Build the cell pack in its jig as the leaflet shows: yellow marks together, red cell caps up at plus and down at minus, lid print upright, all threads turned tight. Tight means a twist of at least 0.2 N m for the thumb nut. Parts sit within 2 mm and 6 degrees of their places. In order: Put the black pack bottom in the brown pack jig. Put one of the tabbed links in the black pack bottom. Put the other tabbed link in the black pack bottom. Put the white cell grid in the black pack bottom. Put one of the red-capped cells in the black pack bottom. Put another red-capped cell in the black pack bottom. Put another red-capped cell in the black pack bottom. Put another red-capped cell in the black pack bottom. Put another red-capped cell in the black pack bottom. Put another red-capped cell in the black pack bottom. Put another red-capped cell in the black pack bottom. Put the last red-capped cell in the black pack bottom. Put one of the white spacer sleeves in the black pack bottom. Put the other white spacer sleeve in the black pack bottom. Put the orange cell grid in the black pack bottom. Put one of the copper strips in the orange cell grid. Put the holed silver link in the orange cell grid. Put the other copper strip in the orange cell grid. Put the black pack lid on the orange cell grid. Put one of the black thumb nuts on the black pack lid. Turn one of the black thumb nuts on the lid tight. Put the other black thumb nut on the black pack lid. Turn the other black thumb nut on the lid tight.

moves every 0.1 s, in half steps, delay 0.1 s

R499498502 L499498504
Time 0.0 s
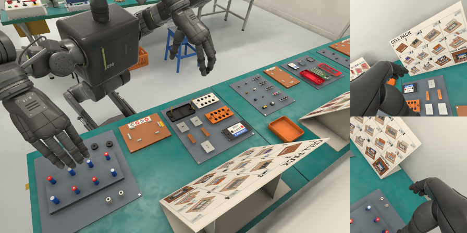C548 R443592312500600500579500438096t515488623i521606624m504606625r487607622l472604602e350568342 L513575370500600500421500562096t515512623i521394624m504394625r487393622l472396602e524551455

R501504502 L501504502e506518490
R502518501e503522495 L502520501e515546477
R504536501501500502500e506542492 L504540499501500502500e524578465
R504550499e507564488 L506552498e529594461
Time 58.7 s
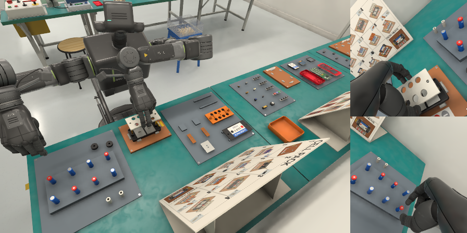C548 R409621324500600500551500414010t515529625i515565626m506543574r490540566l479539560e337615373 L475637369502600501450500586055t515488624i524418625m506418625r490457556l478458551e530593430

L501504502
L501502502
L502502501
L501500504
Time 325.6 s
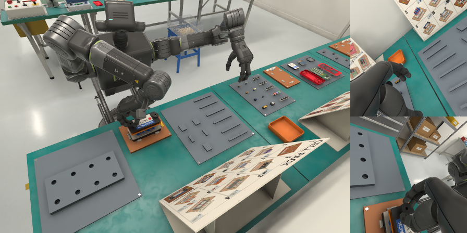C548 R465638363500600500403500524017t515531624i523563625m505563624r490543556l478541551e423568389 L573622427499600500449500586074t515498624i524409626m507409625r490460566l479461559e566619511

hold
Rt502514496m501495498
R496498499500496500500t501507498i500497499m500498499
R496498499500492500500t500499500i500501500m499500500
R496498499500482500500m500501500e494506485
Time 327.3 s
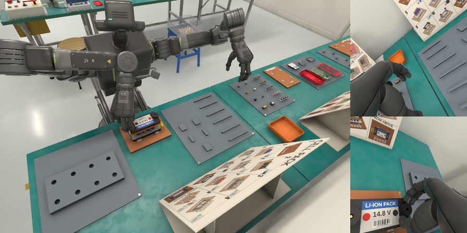C548 R465638363500600501504501400031t515524624i523570626m506570625r490540562l478540556e387579368 L573621426499600500449500586074t515498624i524409626m507409625r490460566l479461559e566618511

R496496501500386500500r500500502l500500502
R497498503499386498500
R496500501501388498500r500501501e437570488
R498500501502392499500l501500501
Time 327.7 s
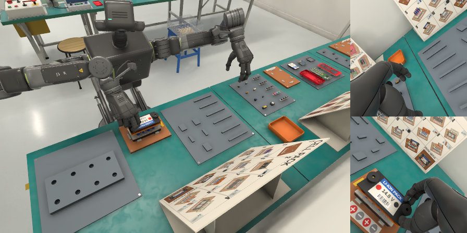C548 R465637363499600500575500433031t515524624i523570626m506570626r490539565l478540558e369596362 L573622426500600500449500586074t515498624i524409626m507409625r490460566l479461559e566618512

R498498501502394499500
R498498501502392499500
R496498501502390499500
R498498501502386499500
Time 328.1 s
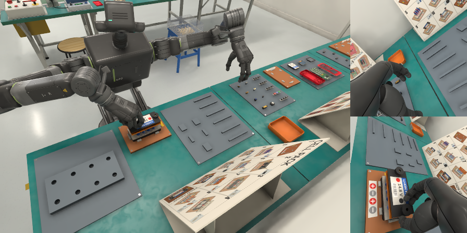C548 R465638363499600500600501501031t515524624i523570626m506570626r490540566l479540559e365607359 L573622426500600500449500586074t515498624i524409626m507409625r490460566l479461559e566619511

R498498501501384498500
R498500501499382498500e589524476
R499500502500382500500 Le498494501
R499498502501382502500
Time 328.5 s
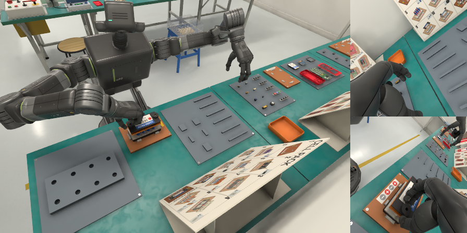C548 R465638363501600500563500578031t515524624i523570626m506570626r490540566l479540559e383615353 L573622426500600500449500586074t515498624i524409626m507409625r490460566l479461559e566619511

R499496502501382502500
R498500501498392501500e599494505
R498500501498408501500e571448516
R496498501499422502500e546398533
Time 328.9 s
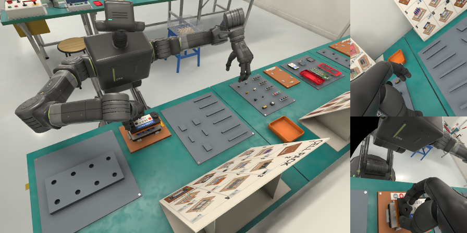C548 R465638363501600501499499600031t515524624i523570626m506570626r490540566l479540559e398615353 L573622426500600500449500586074t515498624i524409626m507409625r490460566l479461559e566618512

R496494501499426502500e545370552 Le499500498
R496496501498424501500e555368568
R498498499498422499500e558382578
R497500497498412501500e564408578
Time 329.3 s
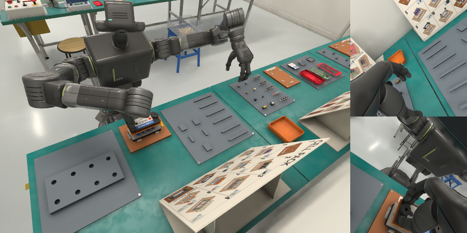C548 R465637363500600500447500585031t515524624i523570626m506570626r490540566l479540559e408592362 L573621427500600500449500586074t515498624i524409626m507409625r490460566l479461559e566618512

R497496497500398500500e553432569
R498498501501412502500e535462547
R498498501500450500500
hold
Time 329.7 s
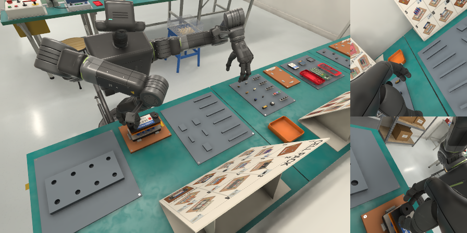C548 R465637363500600500406500535031t515524624i523570626m506570626r490540566l479540559e417577376 L573622427500600500449500586074t515498624i524409626m507409625r490460566l479461559e566618511

hold
hold
Rt500503500i500496500m500496500
R497498503500506500500t500508500i500494500m500491500
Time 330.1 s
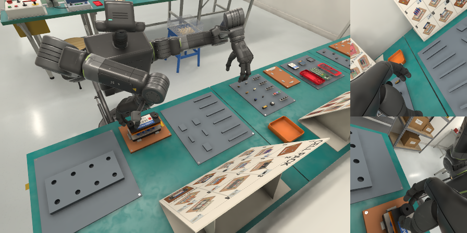C548 R465638363500600500405500532030t515525624i523569626m506569626r490540566l479540559e417577376 L573622426500600500449500586074t515498624i524409626m507409625r490460566l479461559e566618511

R496498501500542500500t500510500i500494500m500494500
R496498501499584498500t500504500i500494500m500494500e480534462
R496500501499608498500i500498499m500498499e457556439
R496500499502614499500t503509497i499495498m500495497r500500498l500500499e438560438
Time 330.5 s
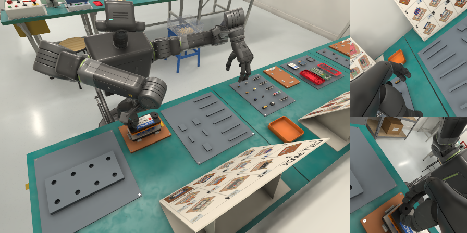C548 R465637363500600499423501563019t514529625i524564626m506563626r490540566l479540559e415579373 L573622427499600500449500586074t515498624i524409626m507409625r490460566l479461559e566618511

R496498501502614499500t504516495i499493498m500493497r500500497l500500497e426554447
R496498501500614500500t504517494i499492498m500493497r500500497e413554453
R495498503500614500500t504517495i499491498m500492497r500500497l501500498e401562456
R495498503502614499500r500500497l501501498e396562466
